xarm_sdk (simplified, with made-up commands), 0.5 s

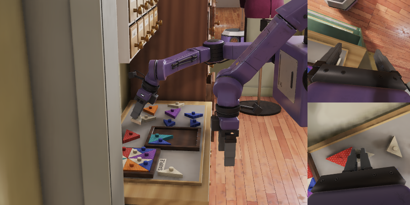R 665 -181 83, 43 -15 -89, -33 -94 0, 15. L 390 310 124, 0 0 -100, 0 100 0, 94. Base. Camera 612 1492 666, -1 -95 -31, -100 2 -2
right.set_servo_cartesian([665.3, -181.1, 83.3, 180.0, -27.4, -19.5])
right.set_gripper_position(133)
left.set_servo_cartesian([389.9, 309.6, 124.3, -180.0, 0.0, -180.0])
left.set_gripper_position(850)
base.move(0.0, 0.0, 0.0)

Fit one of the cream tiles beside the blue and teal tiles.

right.set_servo_cartesian([570.8, -69.9, 83.5, 180.0, -27.1, -25.6])
right.set_gripper_position(117)
left.set_servo_cartesian([389.8, 309.7, 124.4, -180.0, 0.1, -180.0])
base.move(0.1, 0.0, 0.0)
